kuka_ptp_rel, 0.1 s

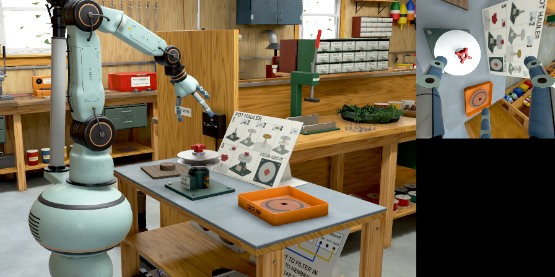R joints -5 -13 127 -1 27 38, 434 36 334, 56 5 -83, 70 -56 44, 142, tips 0 -82 147, 71 41 147, -71 41 146. Torso joints 313. Base. Camera -618 -1592 615, 55 81 -20, 83 -56 -1

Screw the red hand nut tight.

; hold
